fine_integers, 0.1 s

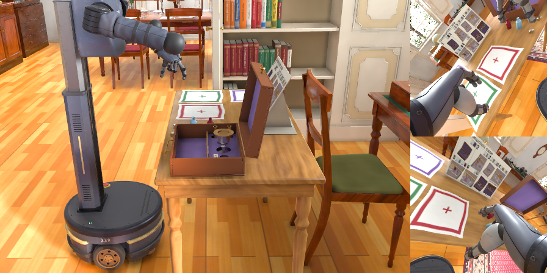R 357 0 210, 0 0 -100, 95 -31 0, 96, tips 15 -11 123, 24 105 124, 6 106 125, -10 40 66, -22 39 60. L 331 269 205, 0 0 -100, -86 51 0, 52, tips 15 -13 125, 23 -81 126, 6 -80 125, -10 -40 66, -22 -39 59. Base. Camera 500 -2034 742, 0 92 -39, 100 -1 -2
35686,-39,21018,25420,18448,-24,9600,1469,-1141,12314,2351,10527,12433,616,10624,12520,-963,4026,6593,-2161,3917,5999,33122,26860,20535,15573,-27256,-32,5210,1544,-1345,12466,2327,-8068,12585,625,-8043,12517,-977,-4033,6558,-2160,-3860,5903,0,0,0

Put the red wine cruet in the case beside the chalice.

36434,-918,20828,25377,18497,-16,7405,1471,477,12429,2350,9018,12547,616,9390,12519,-967,4027,6577,-2145,3903,6063,33120,26858,20524,15573,-27255,-32,5213,1537,-1360,12466,2323,-8065,12587,630,-8074,12513,-981,-4027,6562,-2140,-3863,5909,-3,0,-1
